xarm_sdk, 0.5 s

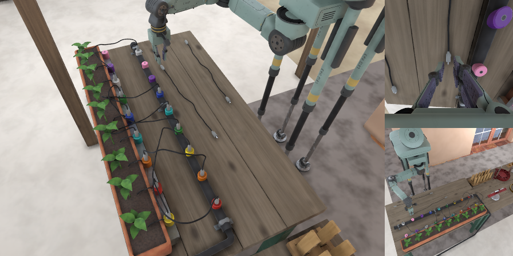R 674 -281 63, 1 -5 -100, 100 9 0, 20. Base. Camera 974 733 841, -26 -57 -78, -91 41 0
arm.set_servo_cartesian([674.4, -281.2, 63.4, 179.9, 2.7, 95.4])
arm.set_gripper_position(145)
base.move(0.0, 0.0, 0.0)

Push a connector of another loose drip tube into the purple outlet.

arm.set_servo_cartesian([672.0, -266.4, 30.1, 180.3, 2.4, 95.9])
base.move(0.0, 0.2, 0.0)
